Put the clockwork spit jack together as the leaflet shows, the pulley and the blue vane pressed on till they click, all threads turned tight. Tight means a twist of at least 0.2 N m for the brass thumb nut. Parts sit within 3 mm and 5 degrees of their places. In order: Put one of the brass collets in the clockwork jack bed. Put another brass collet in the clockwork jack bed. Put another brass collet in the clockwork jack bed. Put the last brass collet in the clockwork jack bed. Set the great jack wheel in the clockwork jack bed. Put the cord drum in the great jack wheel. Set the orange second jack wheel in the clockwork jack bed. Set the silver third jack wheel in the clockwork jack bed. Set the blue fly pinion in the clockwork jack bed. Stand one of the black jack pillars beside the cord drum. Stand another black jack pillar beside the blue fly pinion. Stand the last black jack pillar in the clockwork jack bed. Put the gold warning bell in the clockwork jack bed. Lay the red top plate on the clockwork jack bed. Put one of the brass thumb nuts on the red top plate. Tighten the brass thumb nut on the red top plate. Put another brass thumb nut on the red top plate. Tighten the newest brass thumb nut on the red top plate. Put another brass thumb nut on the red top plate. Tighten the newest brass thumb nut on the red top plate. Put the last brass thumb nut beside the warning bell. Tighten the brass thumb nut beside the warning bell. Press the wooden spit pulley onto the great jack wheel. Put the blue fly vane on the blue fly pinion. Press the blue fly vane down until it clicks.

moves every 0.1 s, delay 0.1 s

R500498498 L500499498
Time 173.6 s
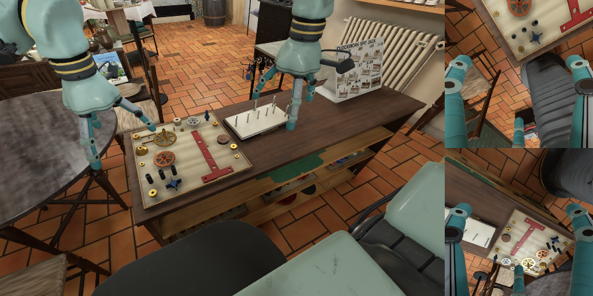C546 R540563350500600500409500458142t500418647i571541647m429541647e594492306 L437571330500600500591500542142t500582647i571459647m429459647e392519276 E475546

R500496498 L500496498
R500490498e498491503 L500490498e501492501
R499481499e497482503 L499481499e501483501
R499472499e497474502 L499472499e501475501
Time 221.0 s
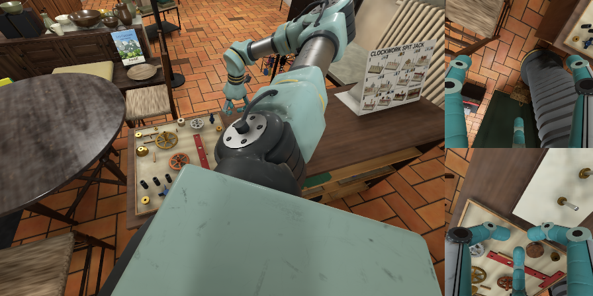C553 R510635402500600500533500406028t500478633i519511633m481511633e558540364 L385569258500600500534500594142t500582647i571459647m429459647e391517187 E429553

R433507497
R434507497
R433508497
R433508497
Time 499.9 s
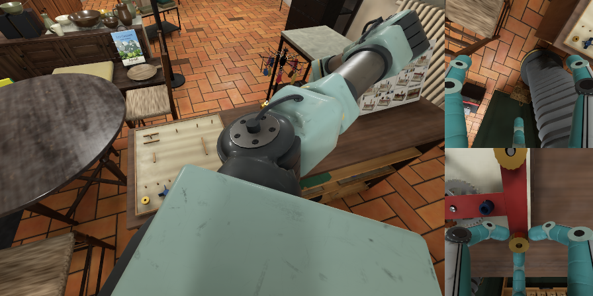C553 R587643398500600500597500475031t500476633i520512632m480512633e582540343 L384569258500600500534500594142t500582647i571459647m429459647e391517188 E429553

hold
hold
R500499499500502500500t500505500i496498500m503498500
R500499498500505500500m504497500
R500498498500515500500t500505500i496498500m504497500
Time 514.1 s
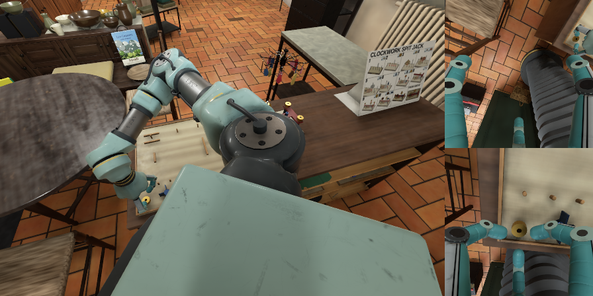C553 R432651311500600500599500490037t500473633i523513632m477513632e470565364 L385570258500600500534500594142t500582647i571459647m429459647e392517188 E429553

hold
R501508498
R502517497
R502523498
R502521499
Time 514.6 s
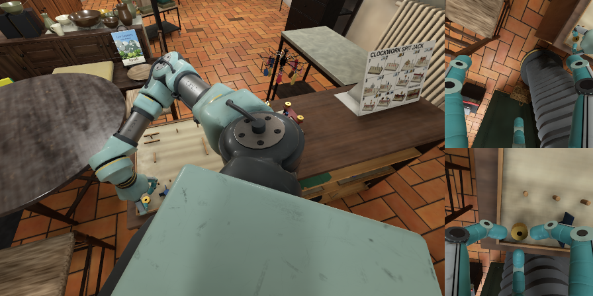C553 R432655311500600500599500490037t500473633i523513632m477513632e469567363 L385570258500600500534500594142t500582647i571459647m429459647e392517188 E429553

R501514499
hold
R501501499
hold
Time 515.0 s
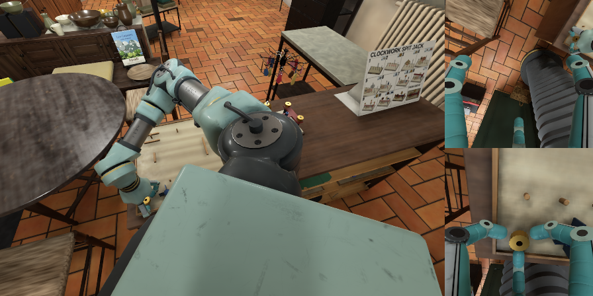C553 R432660311500600500599500490037t500473633i523513632m477513632e469571362 L385570258500600500534500594142t500582647i571459647m429459647e392517188 E429553

hold
Rt500505499i496498500m504498500
hold
Rt500505500m504498500
Rt500503500i496498500m504498500
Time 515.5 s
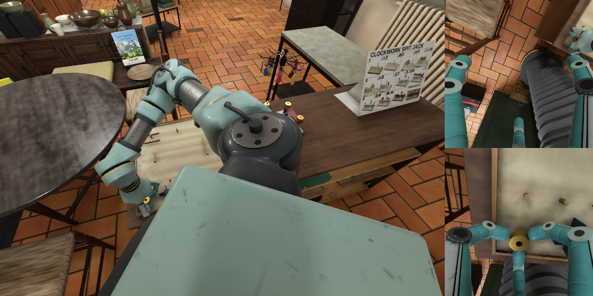C553 R432660311500600500599500490030t500477632i520511632m480511633e469571362 L385570258500600500534500594142t500582647i571459647m429459647e392517188 E429553

Rt500503500i496498500m504498500
Rt500503500i496498500m504498500
Rt500503500i500500501m504498500
Rt500500499i498499498m502499498
Rt500503497i493496495m506496495
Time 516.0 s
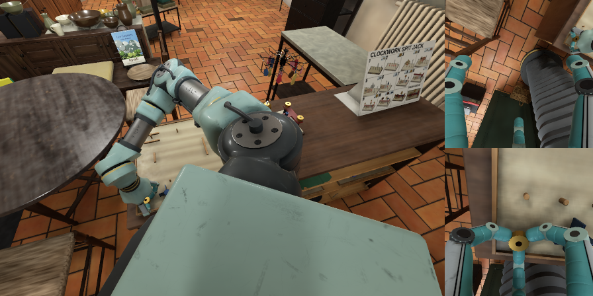C553 R432660311500600500599500490023t500481633i517510633m483510633e469571362 L385570258500600500534500594142t500582647i571459647m429459647e392517188 E429553

Rt500505496i490494493m509495493
R501491499t500504497i493496496m507496496
R501477499500499500500
R501462499500496500500t500504498
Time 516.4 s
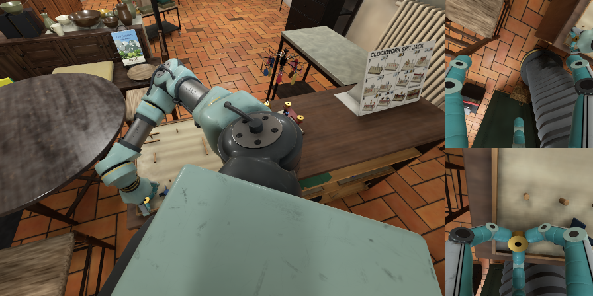C553 R432660311500600500599500490021t500480632i516509631m484509631e469571362 L385570258500600500534500594142t500582647i571459647m429459647e392517188 E429553

R501452500500492500500t500505498
R505451503500490500500i493496496m507496496
R513456509500489500500t500506497i492495496m508496495
R522466517500489500500t500507496i491495495m509495494
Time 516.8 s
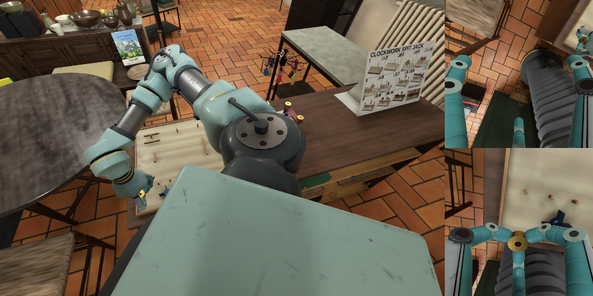C553 R432645311500600500600500497021t500480632i516509631m484508632e471562365 L385570258500600500534500594142t500582647i571459647m429459647e392517188 E429553

R530477525500489500500
R538485532500488499500
R544490538500487499500
R548492541500486500500e567488517
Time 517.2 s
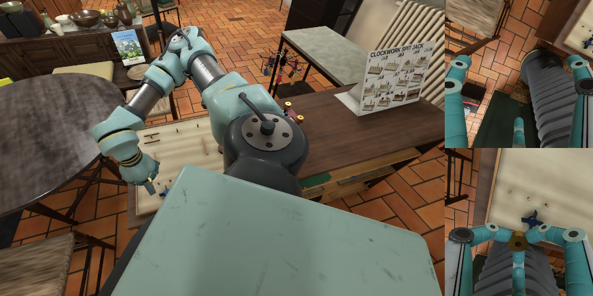C553 R441636319500600500599500511020t500481632i515509632m485508631e483554371 L385570258500600500534500594142t500582647i571459647m429459647e392517188 E429553

R550492542500485500500
R550492542500485500500
R550492542501485500500
R550492543501485500500
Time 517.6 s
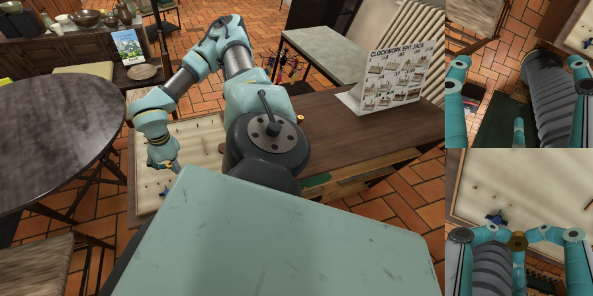C553 R458633334499600499596501528020t500481632i515509632m485508631e510550376 L385569258500600500534500594142t500582647i571459647m429459647e392517188 E429553

R550492543501485499500i492494494
R550492543500485499500
R550492542500485499500
R550492543501484500500
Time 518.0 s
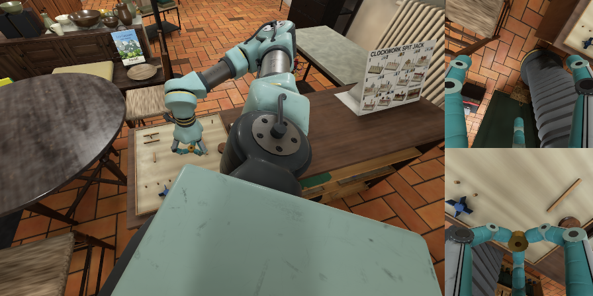C553 R475631349500600500590500544020t500481632i515509631m485508631e539553372 L385569258500600500534500594142t500582647i571459647m429459647e391517187 E429553

R551492542501484500500
R551492543501484499500e551504471
R551492543501485499500e543502472
R550492543501485499500e537499474
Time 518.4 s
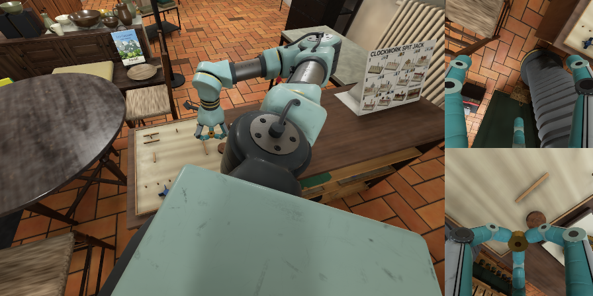C553 R493629364499600500580501560020t500481632i515509631m485508631e562556361 L385569258500600500534500594142t500582647i571459647m429459647e391517188 E429553

R550492543500485500500
R550492543500484500500
R550491543501484500500
R550491543501484500500e513490488
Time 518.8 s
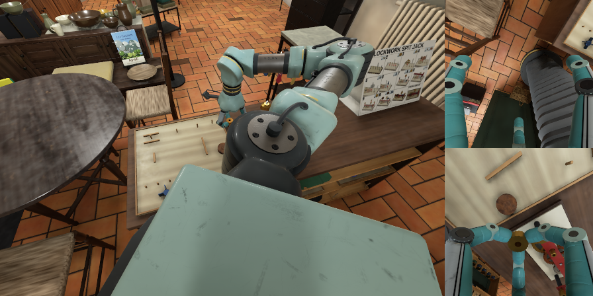C553 R510627380499600499568501573020t500481632i515509631m485508631e574555352 L385570258500600500534500594142t500582647i571459647m429459647e391517188 E429553

R550491543501485499500e510491491
R550492543501485499500e506492495
R550492543501485500500e503492498
R550492542501485500500e498492501
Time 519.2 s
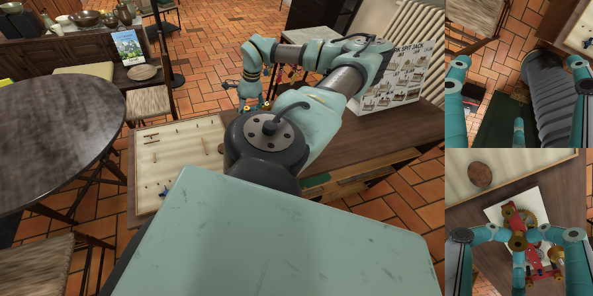C553 R527625395500600500553500585020t500481632i515509631m485508631e578551348 L384570258500600500534500594142t500582647i571459647m429459647e391517188 E429553

R549491541500485500500e494492506
R544494537501486499500e491494509
R537496531501488499500e490498510
R527504523501491499500i493493495m508495495
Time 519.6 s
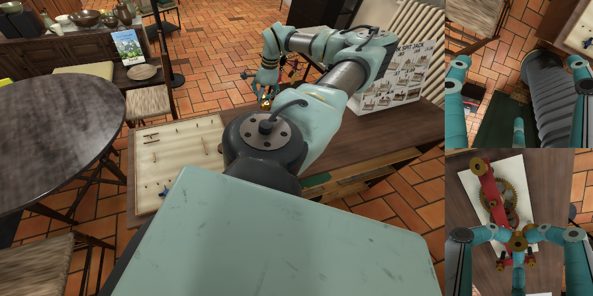C553 R544622409499600499538501593020t500481632i515509631m485508631e577548349 L384569258500600500534500594142t500582647i571459647m429459647e391517187 E429553

R518513514501493500500
R510515508501495500500
R505510503
hold
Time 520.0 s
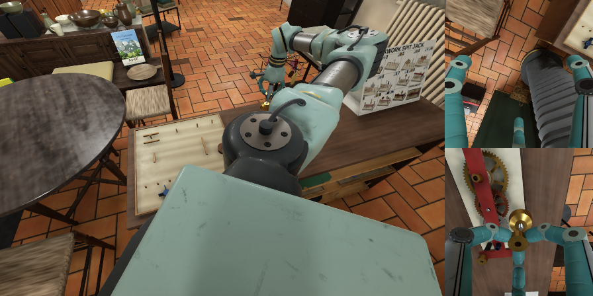C553 R552626416500600500529500596020t500481632i516508631m485508631e575550351 L384569258500600500534500594142t500582647i571459647m429459647e391517187 E429553

R501499498500499500500
hold
hold
hold
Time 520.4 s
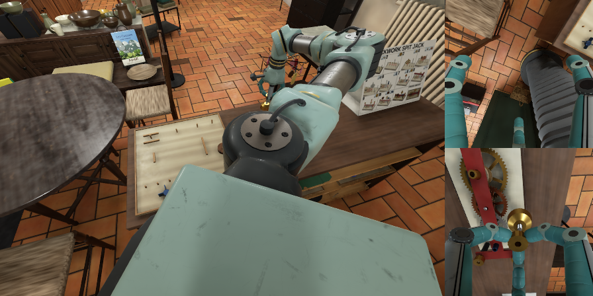C553 R552627416500600500527500596020t500481632i516508631m485508631e575550352 L384569258500600500534500594142t500582647i571459647m429459647e391517187 E429553

R501504501
R501509502
R500511502
R500510500
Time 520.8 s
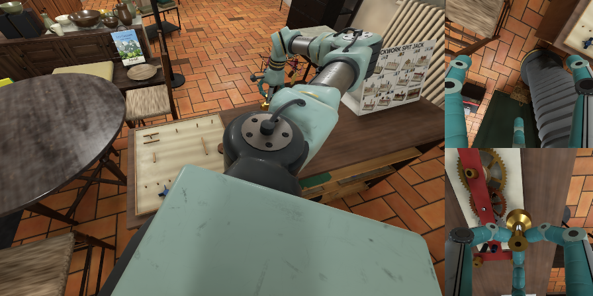C553 R552629417500600500527500596020t500481632i516508631m485508631e574551352 L384569258500600500534500594142t500582647i571459647m429459647e391517187 E429553

R500509499
R501509498
hold
R501502499
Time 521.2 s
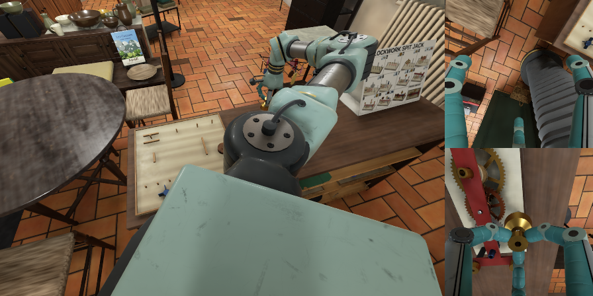C553 R552633417500600500527500596020t500481632i516508631m485508631e573552353 L384569258500600500534500594142t500582647i571459647m429459647e391517187 E429553

hold
hold
R501500499500510500500
R501500499500522500500t500507496i491495495m507494496e499507501
R501500498500541500500
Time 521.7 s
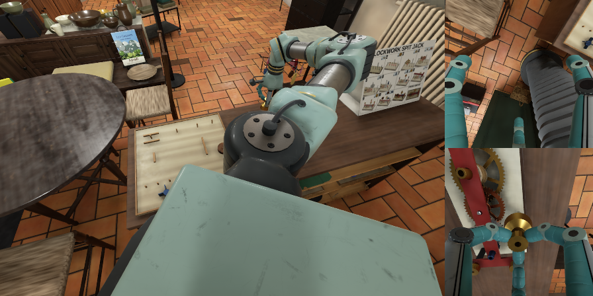C553 R552633417500600500529500596020t500481631i516508631m485508631e573553353 L384569258500600500534500594142t500582647i571459647m429459647e391517188 E429553

R501500498500556500500
R501500497500567500500e501510499
R501500497500571500500
R501500497500572500500e501512498
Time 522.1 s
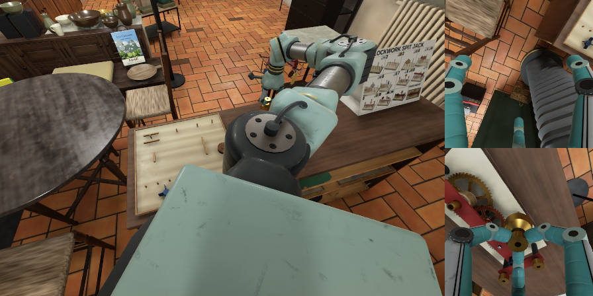C553 R552633417500600500577500564020t500481631i516508631m485508632e574555353 L384569258500600500534500594142t500582647i571459647m429459647e391517188 E429553

R500500497500572500500
R500500497500572500500e500513499
R500500497500571500500
R500500498500571500500e499514499
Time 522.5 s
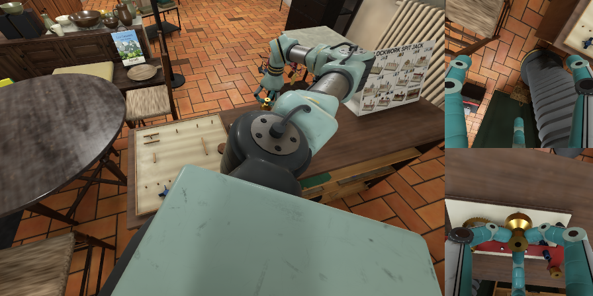C553 R552634417500600500599500484020t500481631i516508631m484508632e574559351 L384570258500600500534500594142t500582647i571459647m429459647e391517188 E429553

R499500498500572500500
R499500498500572500500e498515499
R499500498500572500500
R499500499500572500500e497516499
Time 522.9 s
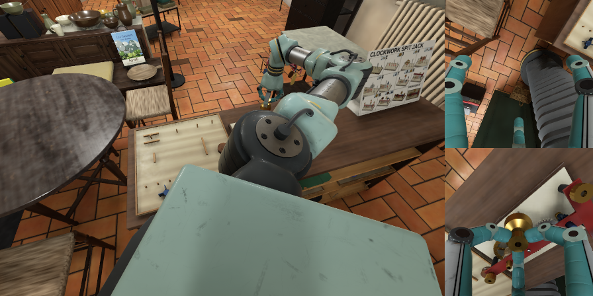C553 R552634417500600500553500415020t500481631i516508631m484508632e575563351 L384570258500600500534500594142t500582647i571459647m429459647e391517188 E429553

R499500499500572500500
R499500500500572500500e495517500
R499500500500572500500
R500500500500572500500e494517500
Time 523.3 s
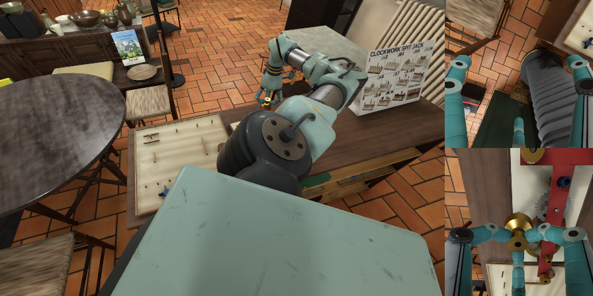C553 R551634417500600500471500404020t500481631i516508631m485508632e574567350 L384569258500600500534500594142t500582647i571459647m429459647e391517188 E429553

R500500500500572500500
R500500500500572500500e492518501
R501500500500571500500
R501500500500570500500
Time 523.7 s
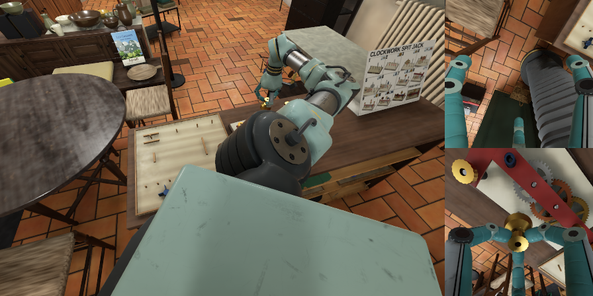C553 R551634417500600500409500459020t500481631i516508631m485508632e573573350 L384569258500600500534500594142t500582647i571459647m429459647e391517188 E429553

R501500500500569500500e495507501
R501500500500569500500
R502500500500569500500e498501501
R502500500500569500500
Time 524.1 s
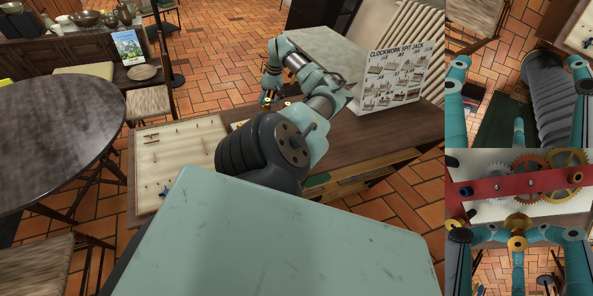C553 R551634417500600500408500539020t500480631i516508631m485508632e571577350 L384570258500600500534500594142t500582647i571459647m429459647e391517188 E429553

R502500499500569500500e499501500
R502500499501569500500
R502500499501569500500
R502500499500554500500
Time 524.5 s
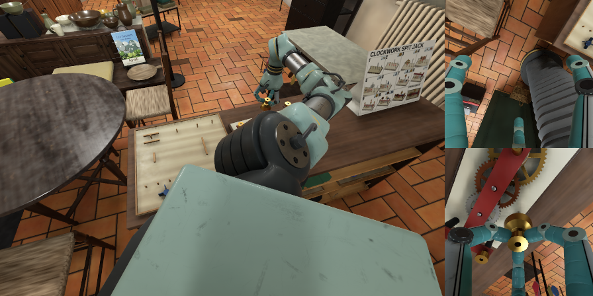C553 R552634418500600500466500594020t500480631i516508631m485508632e571577350 L384569258500600500534500594142t500582647i571459647m429459647e391517188 E429553

R502500499500532501500
hold
R501500499
hold
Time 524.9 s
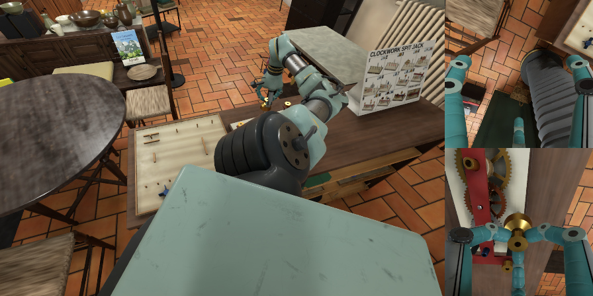C553 R552634418500600500513500599020t500480631i516508631m485508632e570580350 L384570258500600500534500594142t500582647i571459647m429459647e391517188 E429553

Rt500506497i493495496m507495496
R501500499500499500500t500503498i497498498m503498498
R501500499500496500500t500499500i500500501m500500501
R501500498500479500500t500498500i501501500m499501500
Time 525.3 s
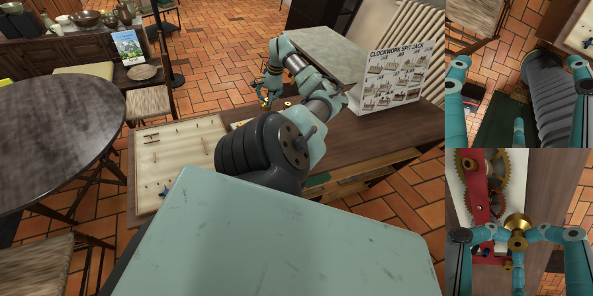C553 R552634418500600500513500599021t500480631i516508631m484508632e570580350 L384570258500600500534500594142t500582647i571459647m429459647e391517188 E429553

R501499498500457500500t500497500i502501500m497502500
R501499498500439500500i503501500e507476504
R501497498500430500500t500498500
R500497498500428500500i501500499
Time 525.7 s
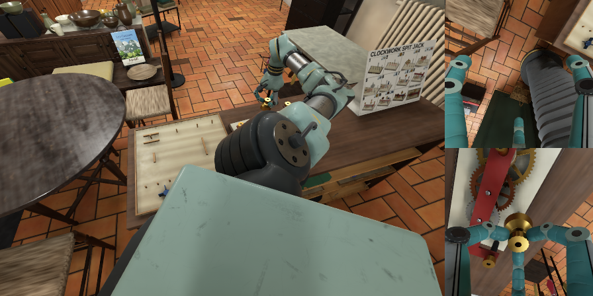C553 R552634417500600500462500593027t500476631i519510632m482509632e572576349 L384570258500600500534500594142t500582647i571459647m429459647e391517187 E429553

R500497498500428500500t500501500
R500498498500428500500t500501500e501484503
R500498499500428500500
R500498499500427501500m499501500
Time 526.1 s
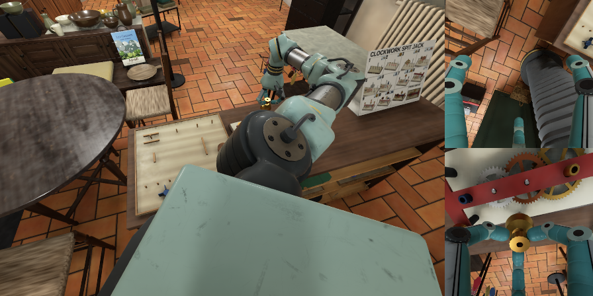C553 R552634417500600500405501531028t500477631i519510631m481510632e574568350 L384570258500600500534500594142t500582647i571459647m429459647e391517187 E429553

R500497499500427500500i501501500m498501500e500487502
R501497498500427500500i501501500
R500497498500427500500i501501501
R501497498500428500500t500499501m500501501e499488503
